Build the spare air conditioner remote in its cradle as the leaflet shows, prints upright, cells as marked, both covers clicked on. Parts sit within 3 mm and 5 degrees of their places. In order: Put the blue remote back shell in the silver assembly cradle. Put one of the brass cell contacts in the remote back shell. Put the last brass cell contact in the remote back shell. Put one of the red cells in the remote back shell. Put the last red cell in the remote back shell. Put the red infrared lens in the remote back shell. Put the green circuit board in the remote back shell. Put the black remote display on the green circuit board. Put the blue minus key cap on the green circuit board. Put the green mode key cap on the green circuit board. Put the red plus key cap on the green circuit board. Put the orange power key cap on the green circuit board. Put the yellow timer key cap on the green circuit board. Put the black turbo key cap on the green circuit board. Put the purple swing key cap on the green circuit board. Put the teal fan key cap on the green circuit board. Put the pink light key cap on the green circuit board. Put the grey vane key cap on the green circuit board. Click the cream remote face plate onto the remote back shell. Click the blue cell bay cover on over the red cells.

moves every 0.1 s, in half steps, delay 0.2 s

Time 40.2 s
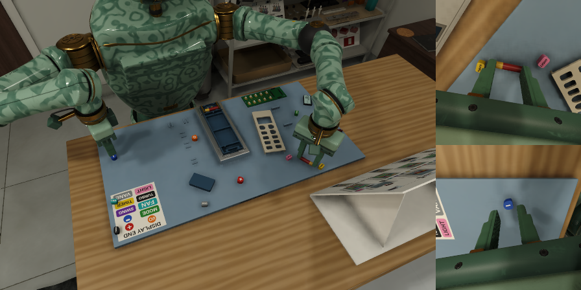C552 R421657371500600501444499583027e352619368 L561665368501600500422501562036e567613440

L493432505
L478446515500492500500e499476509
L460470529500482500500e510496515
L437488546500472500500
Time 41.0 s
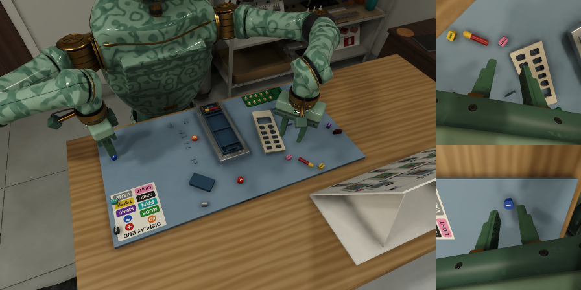C552 R421656371500600501444499583027e352619368 L545651379501600500409501542036e569608445

L397502573501456502500
L399500572503456501500
L399500572503458501500
L397502571501458502500
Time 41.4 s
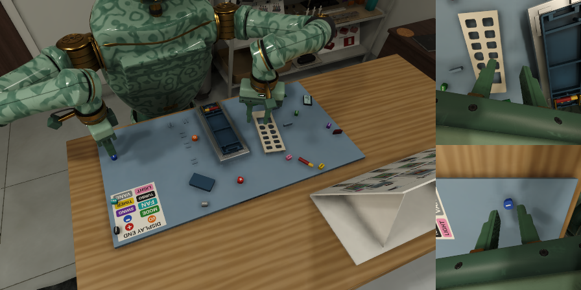C552 R421656371500600501444499583027e352619368 L523651394501600499401501511036e571611447

L399502570501458502500e466530447
L406500567503460501500e457530440
L418502558503464501500
L443506540501476502500
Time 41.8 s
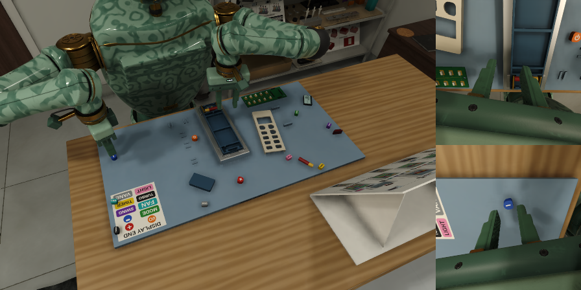C552 R421656371500600501444499583027e352619368 L501651409500600499402500480036e566616438

L466508524501486502500
L484512513
L493516505
L498512501
